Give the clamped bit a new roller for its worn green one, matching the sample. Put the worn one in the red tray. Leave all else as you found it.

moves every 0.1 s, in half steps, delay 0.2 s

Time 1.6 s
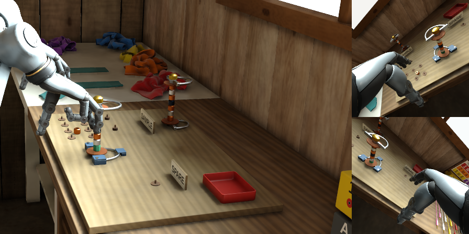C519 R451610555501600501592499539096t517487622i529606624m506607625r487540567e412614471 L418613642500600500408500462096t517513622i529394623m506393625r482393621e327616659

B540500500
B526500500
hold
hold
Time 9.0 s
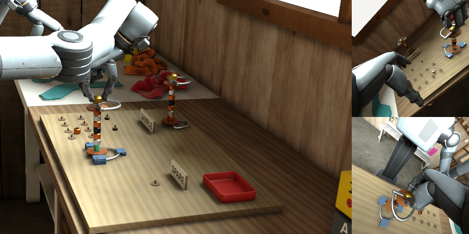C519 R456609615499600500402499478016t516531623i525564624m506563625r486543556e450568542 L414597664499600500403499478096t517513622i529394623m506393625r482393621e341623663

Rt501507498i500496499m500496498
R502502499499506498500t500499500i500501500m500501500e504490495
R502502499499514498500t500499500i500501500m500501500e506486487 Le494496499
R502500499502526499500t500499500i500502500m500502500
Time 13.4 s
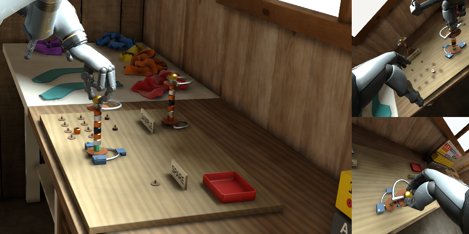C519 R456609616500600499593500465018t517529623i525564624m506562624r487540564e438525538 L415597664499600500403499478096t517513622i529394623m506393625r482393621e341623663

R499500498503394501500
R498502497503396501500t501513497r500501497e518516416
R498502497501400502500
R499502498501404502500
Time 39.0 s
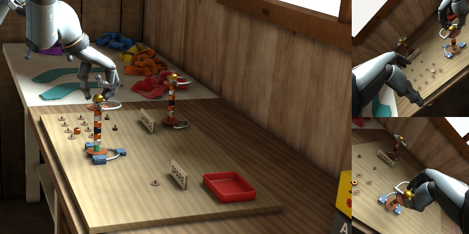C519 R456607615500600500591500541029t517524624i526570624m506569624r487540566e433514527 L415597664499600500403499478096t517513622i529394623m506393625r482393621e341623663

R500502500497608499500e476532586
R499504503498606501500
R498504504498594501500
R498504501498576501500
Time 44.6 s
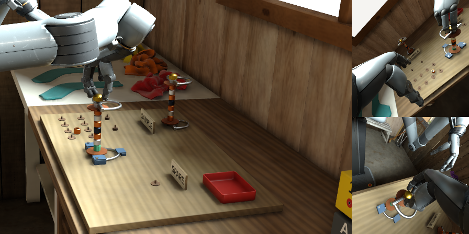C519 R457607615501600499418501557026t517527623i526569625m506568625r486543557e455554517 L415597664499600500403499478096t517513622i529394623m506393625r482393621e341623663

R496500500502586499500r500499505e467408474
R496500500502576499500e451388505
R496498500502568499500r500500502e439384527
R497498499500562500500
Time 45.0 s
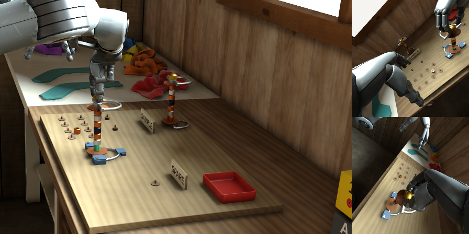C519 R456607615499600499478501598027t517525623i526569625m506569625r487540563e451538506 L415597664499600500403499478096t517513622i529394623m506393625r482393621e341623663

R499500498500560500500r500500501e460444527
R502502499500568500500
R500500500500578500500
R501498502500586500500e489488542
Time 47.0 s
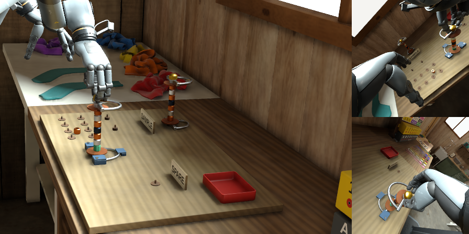C519 R456608616501600501549500413028t517525623i526569625m506569625r487540567e427527556 L415597664499600500403499478096t517513622i529394623m506393625r482393621e341623663

R499500498500490500500i500495500m500495500e494490499
R499500498500484500500t500504500i500499500m500495500
R497500499500468500500t500502499i500498499m500499499
R498500501500450500500t501507498i500496498m500498498r500500498
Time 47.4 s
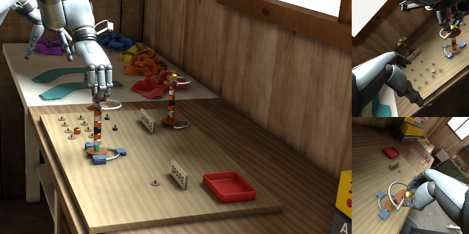C519 R456608616500600500552500415021t517528624i525566625m506565625r487540567e427526555 L415597664499600500403499478096t517513622i529394623m506393625r482393621e341623663

R500500500503426501500t501511497i499493498m500496498r500500497
R499500498503406501500t501511497i499492498m500495498e511458434
R498498497503396501500r500500497
R496500498500396500500r500500497
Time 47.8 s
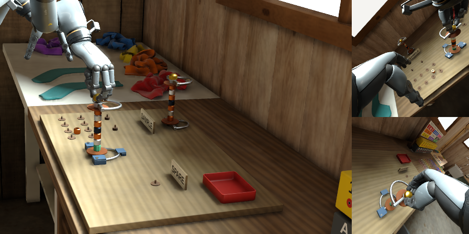C519 R456608616500600500574500433019t517529623i525566624m506564624r487540566e428521549 L415597664499600500403499478096t517513622i529394623m506393625r482393621e341623663

R497500499500396500500e527484415
R499500498501396502500t500511497r500500497
R497500499502396503500e532508409
R499500498504398502500
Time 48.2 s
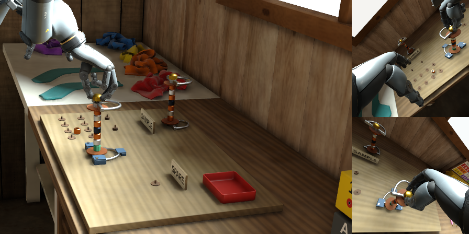C519 R456608616500600499599500513018t517530623i525565624m506563624r487540561e433515532 L415597664499600500403499478096t517513622i529394623m506393625r482393621e341623663

R499500498503404501500r500501498e520518433
R499502498501410502500e504504462
R499502498501420502500e493490488
R502500499500436500500t502510497r500501498e506506491
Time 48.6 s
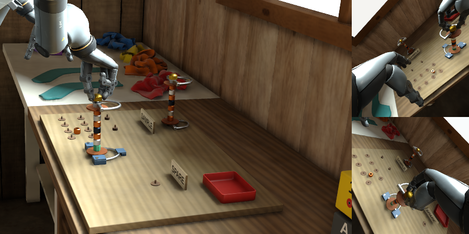C519 R456608615500600500563500578018t516530623i525565624m506564624r487541559e439518515 L415597664499600500403499478096t517513622i529394623m506393625r482393621e341623663

R501500502500444500500e538550474
R503502501501446502500e558588461
R503500498500436500500e564614462
R502500499500426500500e560632479
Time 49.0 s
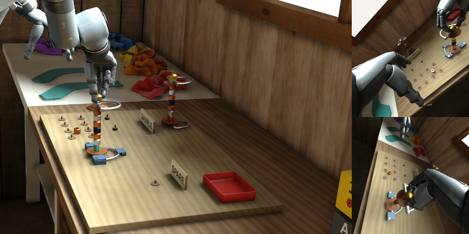C519 R456608615500600499515501599018t516530623i525564624m506564624r487542557e442521511 L414597664499600500403499478096t517513622i529394623m506393625r482393621e341623663

R503500501500418500500
R503500501500408500500
R503500501500398500500
R503500501500394500500
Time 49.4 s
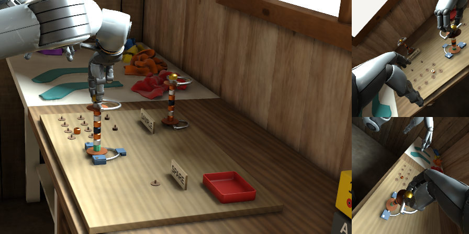C519 R456608615500600499463501593018t516530623i525564624m506563624r487542556e453546507 L415597664499600500403499478096t517513622i529394623m506393625r482393621e341623663

R501500502500394500500e494534603
R501498502500394500500
R501498502499400498500e471504604
R501500502499420498500
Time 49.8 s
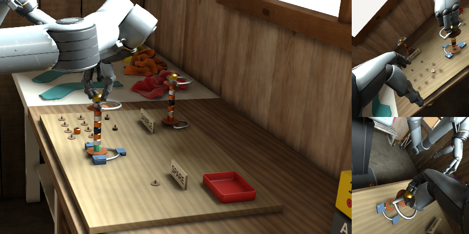C519 R457608615500600500409500541018t516530623i525564624m506563624r487542556e455558524 L415597664499600500403499478096t517513622i529394623m506393625r482393621e341623663

R500496500499442498500
R502494499498470497500
R502494499
hold
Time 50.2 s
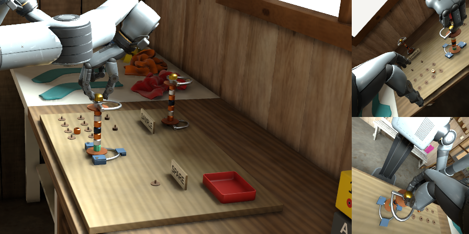C519 R457608616499600501402499482018t516530623i525564624m506563624r487542556e450560542 L415597664499600500403499478096t517513622i529394623m506393625r482393621e341623663

hold
R500498500500500500500
hold
hold
R500488500e498486504
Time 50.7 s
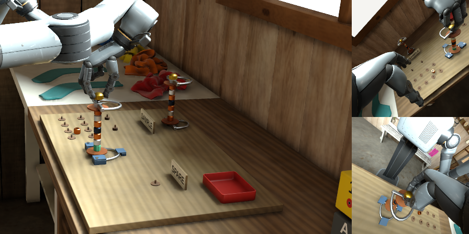C519 R457607615500600500403500478018t516530623i525564624m506563624r487542556e449559543 L415597664499600500403499478096t517513622i529394623m506393625r482393621e341623663

R498478501500504500500
R494480506500528500500
R490490511500556500500
R487494513500578500500t502511497m500496499r500501500e524488433
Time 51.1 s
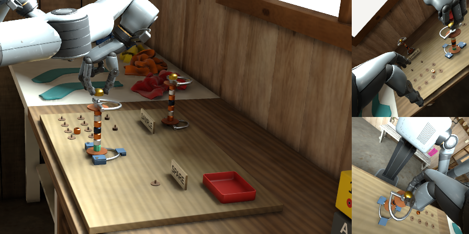C519 R457604616500600500402500479018t516530623i525564624m506563624r487542556e448557544 L415597664499600500403499478096t517513622i529394623m506393625r482393621e341623663

R486494516500588500500e521478425
R485496517500590500500e515476419
R483498518502590499500e510470423
R479506523502590499500e502460435
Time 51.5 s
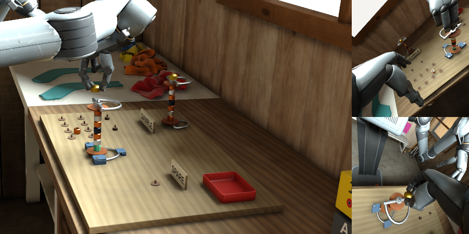C519 R454603619500600499408501538018t517530623i525564624m506563624r486543556e453554531 L415597664499600500403499478096t517513622i529394623m506393625r482393621e341623663

R475512528502590499500e492448453
R473520529502586499500e483436473
R472524527503582501500e472420496
R474524523503570501500e458408519
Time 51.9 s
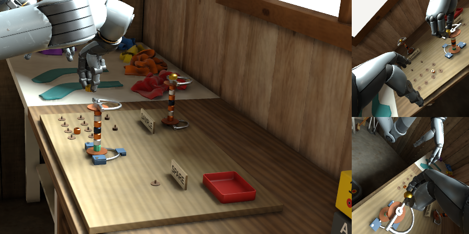C519 R450605624501600499451502587018t517530623i525564624m506563624r486543556e453546519 L415597664499600500403499478096t517513622i529394623m506393625r482393621e341623663

R481520519503556501500e450408536
R486518516500548500500e441414549
R487518513500544500500e440430552
R486520511500546500500e464466537
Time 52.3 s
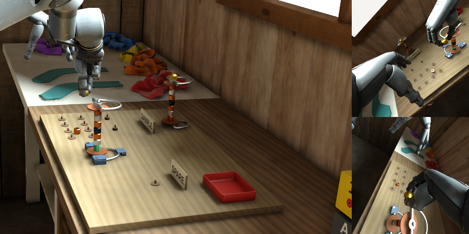C519 R445609629500600499494501600018t517530623i525564624m506563624r486543556e445528522 L415597664499600500403499478096t517513622i529394623m506393625r482393621e341623663

R486522511500550500500e503512519
R489522512500552500500e528540511
R491526515502552499500e524544520
R486542518502552499500e512540542
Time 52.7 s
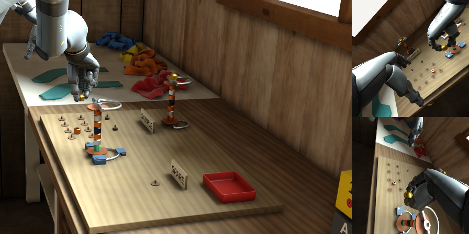C519 R442614632500600499528501596018t517530623i525564624m506563624r486543556e438521530 L414597664499600500403499478096t517513622i529394623m506393625r482393621e341623663

R484564520500546500500e506544555
R487586513500526500500e510556550
R493598504e517566534
R499592498e518566524
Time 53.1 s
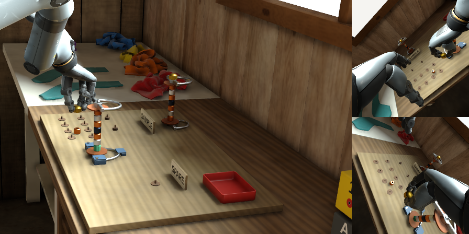C519 R440625636500600499563501577018t517530623i525564624m506563624r486543556e442530538 L415597664499600500403499478096t517513622i529394623m506393625r482393621e341623663

R501578497e513558520
R499556498e511544510
R498536501e506528506
R500516500
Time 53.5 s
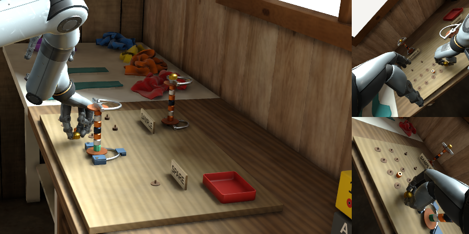C519 R439644636500600499564501577018t517530623i525564624m506563624r486543556e445543544 L415597664499600500403499478096t517513622i529394623m506393625r482393621e341623663

hold
hold
hold
hold
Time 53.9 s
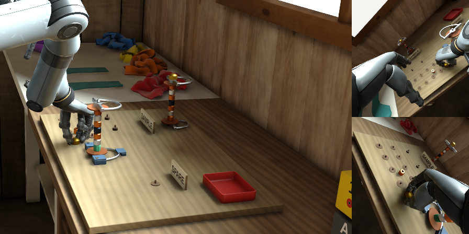C519 R439647636500600500564500577018t517530623i525564624m506563624r486543556e445547545 L415597664499600500403499478096t517513622i529394623m506393625r482393621e341623663

Rt501507498i500496499m500498499
R500498500t500502500i500499500m500499500
Rt500499500i500501500m500501500
Rt500499500i500501500m500502500
Rt500498500i500502500m500502500
R500496500t500498500i500503500m500503500
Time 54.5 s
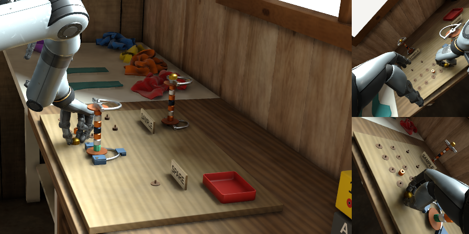C519 R439647636500600499564501577020t517528623i525565625m506564624r486543556e445547545 L415597664499600500403499478096t517513622i529394623m506393625r482393621e341623663

R500480500t500496500i500504500m500504500
R502460499t500497500m500504500r500499503
R502434499i500502500m500503500r500499505e491450482
R501412497t500498500i500501500m500502500r500499505e483434477
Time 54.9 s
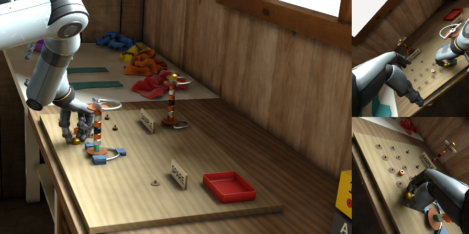C519 R439646636500600499564501577026t517526623i525568625m506567624r486543556e445546545 L415597664499600500403499478096t517513622i529394623m506393625r482393621e341623663

R502402496i500501500r500499505e480428472
R504400495r500499505e478432469
R509402492r500499504e478438464
R514406484500504500500r500499503e479444459
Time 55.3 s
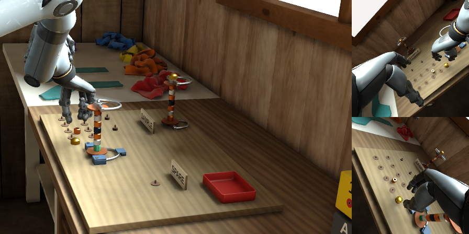C519 R440628635500600500564500577031t516523623i526570625m506570624r487542562e442533540 L415597664499600500403499478096t517513622i529394623m506393625r482393621e341623663

R527416471500522500500e479448459
R536432459500540500500e478456464
R546468442497550499500
R553504434497554499500
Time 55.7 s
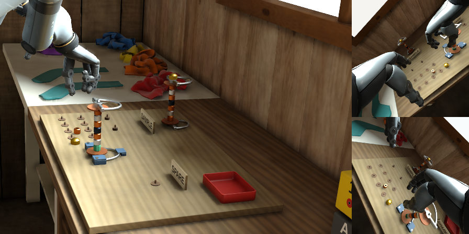C519 R443608632500600500569500572032t516523623i526571625m506571624r487540566e438521531 L415597664499600500403499478096t517513622i529394623m506393625r482393621e341623663

R552526439500548500500
R541534456500536500500e505504497
R522536475497520499500
R506532491
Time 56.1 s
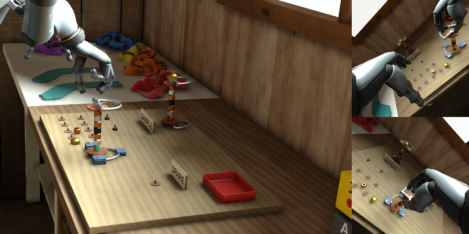C519 R453606619499600501591500542032t516523623i526571625m506571624r487540567e437518525 L415597664499600500403499478096t517513622i529394623m506393625r482393621e341623663

R499520498
hold
hold
hold
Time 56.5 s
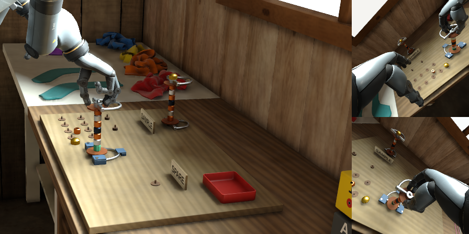C519 R456612616500600500594501534032t516523623i526571625m506571624r487540567e438520527 L415597664499600500403499478096t517513622i529394623m506393625r482393621e341623663

Rt500502500i500497500m500498500
Rt500504500i500495500m500496500
hold
Rt500503500i500495500m500496500
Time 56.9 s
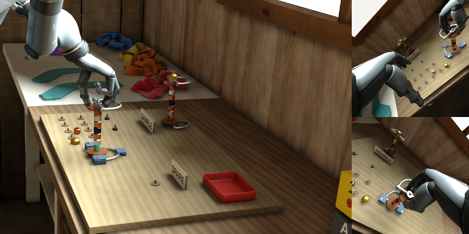C519 R456612616500600500594501534032t516523623i526571625m506571624r487540567e438520527 L415597664499600500403499478096t517513622i529394623m506393625r482393621e341623663

Rt500503500i500495500m500496500
R500500500i500495500m500496500
Rt500503500i500501500m500496500
Rt500503501i500502500m500496501
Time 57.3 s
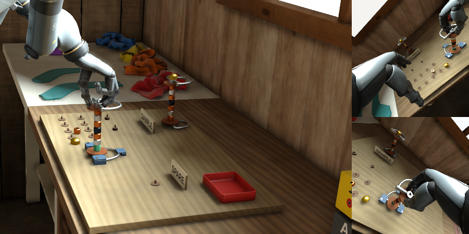C519 R456612616500600500594501534022t517527623i525565625m506565624r487540567e438520527 L415597664499600500403499478096t517513622i529394623m506393625r482393621e341623663

Rt500503500m500501500
Rt500499500i500499500m500499500
Rt500504498i500496499m500497498r500500499
Rt501508498i500494499m500494498r500500497
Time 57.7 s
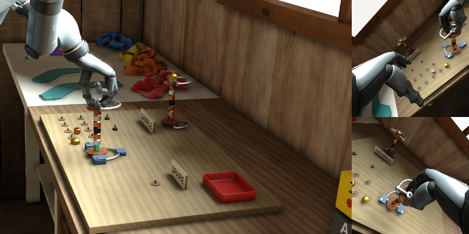C519 R456612616500600500594500534018t517530624i525565625m506563625r487540567e438520527 L415597664499600500403499478096t517513622i529394623m506393625r482393621e341623663

Rt501510498m500494498
Rt501511497i500495498m500494498r500500497
Ri500494498r500500497
Rr500500497
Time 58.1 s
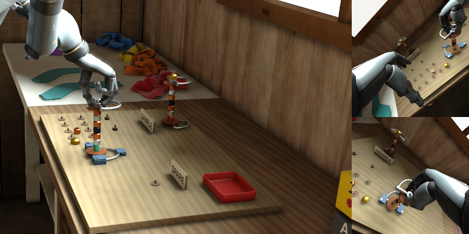C519 R456612616500600500594501534015t517531623i525563625m506562624r487540564e438520527 L415597664499600500403499478096t517513622i529394623m506393625r482393621e341623663

Rr500500497
R500498500r500500497
R500492500
R500482500r500501498
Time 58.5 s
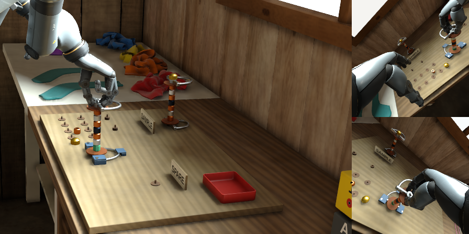C519 R456613616500600500594501534014t517532623i525563624m506562625r487540561e438520527 L415597664499600500403499478096t517513622i529394623m506393625r482393621e341623663

R500470500
R505464497
R531474490502494499500t501511497m500493497r500501499
R563494484502488499500t501512496i499493498m500492497e512508466
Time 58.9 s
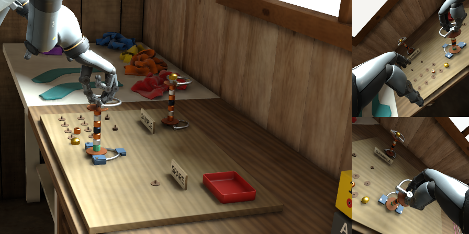C519 R456610616499600500594501534014t517532623i525563624m506562625r487541558e438518526 L415597664499600500403499478096t517513622i529394623m506393625r482393621e341623663

R583516478500484500500t501514496i499492498r500501499e520520468
R588530475500482500500t501515495m500491496r500501499e526530470
R588534475500482500500e527534471
R587534476500484500500e526534477
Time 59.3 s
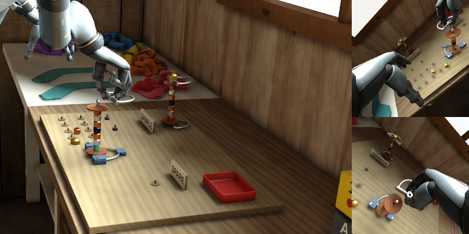C519 R468607613500600500591500541014t517532623i525562624m506561625r487542557e440520520 L415597664499600500403499478096t517513622i529394623m506393625r482393621e341623663

R584536476502484499500e523534483
R582540477502482499500
R579548479502480499500
R573558480500482500500
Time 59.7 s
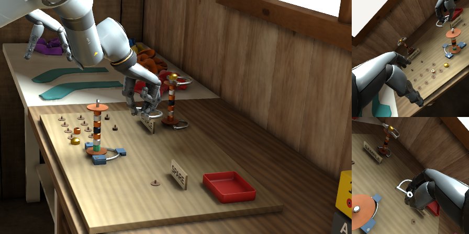C519 R485614609499600499586501552013t516532623i525562625m506561624r486543556e445527515 L415597664499600500403499478096t517513622i529394623m506393625r482393621e341623663

R560570483500488500500
R546580487502494499500e522554512
R530586491502496499500e520558513
R516582495e518560510
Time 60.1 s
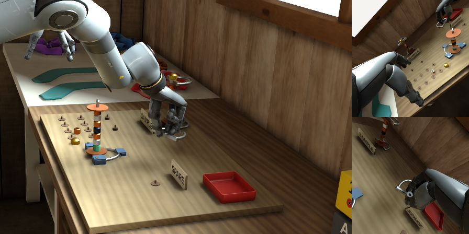C519 R503628604499600499577501563013t516532623i525562625m506561624r486543556e451538515 L415597664499600500403499478096t517513622i529394623m506393625r482393621e341623663

R505568497e514552508
R502544499
R498520501
R497506499
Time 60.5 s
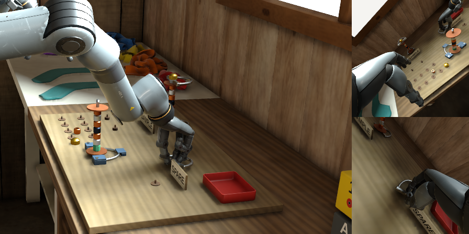C519 R507644602499600500576501565013t516532623i525562625m506561624r486543556e454549518 L415597664499600500403499478096t517513622i529394623m506393625r482393621e341623663

hold
hold
hold
hold
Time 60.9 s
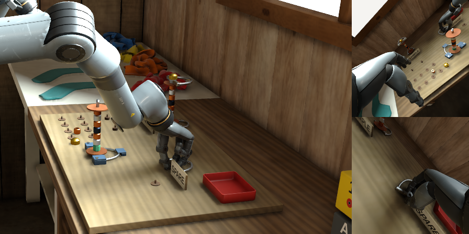C519 R508647603500600501576499565013t516532623i525561624m506561624r486543556e455552517 L414597664499600500403499478096t517513622i529394623m506393625r482393621e341623663

Rt501508498i500497499m500496498
R499502498t500499500i500499500m500499500
Ri500501500m500501500
Rt500499500i500502500m500502500
Rt500499500i500503500m500503500
R500500500t500498500i500504500m500503500
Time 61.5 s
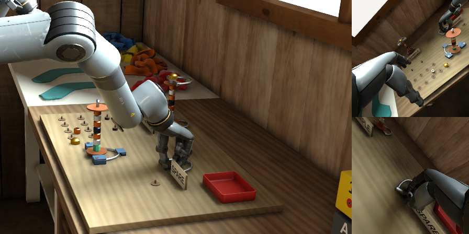C519 R508647602500600500576500565016t516529623i525562624m506562624r486543556e455551517 L415597664499600500403499478096t517513622i529394623m506393625r482393621e341623663

R500482500t501490500i501511500m500510500r500499504
R498458501t501484500i502518500m500515500r500499505
R495430503t501486500m500515500r500499505e491462482
R490412504500502500500i501508500m500509500r500499505e488456477
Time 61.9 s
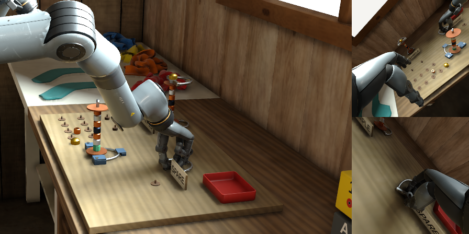C519 R507647602500600500576500565021t516528623i525565624m506565624r486543556e454550517 L415597664499600500403499478096t517513622i529394623m506393625r482393621e341623663

R477410505500506500500r500499505e484448482
R466420510500512500500r500499504
R458436512498522501500
R452450514498530501500r500500501
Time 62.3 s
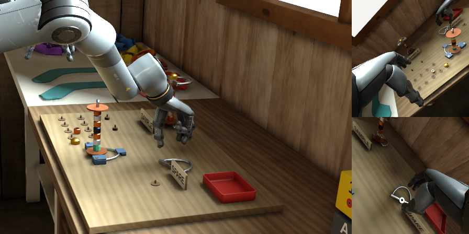C519 R506631603500600501577500564051t517513623i527581624m506581624r487541563e452541513 L415597664499600500403499478096t517513622i529394623m506393625r482393621e341623663

R444460516498534501500
R438464518500534500500e482464523
R433466518500534500500e479464530
R432466519497534499500e479468534
